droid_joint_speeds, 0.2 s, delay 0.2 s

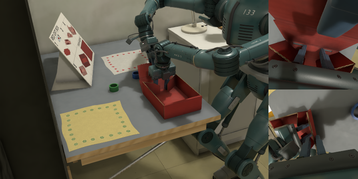R joints 96 65 -100 114 -71 62 -131, 418 -192 881, 4 48 -88, -9 -87 -48, 17. L joints 81 0 -93 79 85 -76 -16, 423 -120 796, -2 -17 -99, -99 10 0, 40. Torso joints 303. Base. Camera 1049 950 1488, -36 -79 -49, -89 45 -7

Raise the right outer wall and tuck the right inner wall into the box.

[-0.07, 0.23, 0.10, -0.07, 0.30, 0.01, -0.38, 0.84, 0.00, 0.00, 0.00, 0.00, 0.00, 0.00, 0.00, 0.63, 0.000, 0.000, 0.000, 0.00]
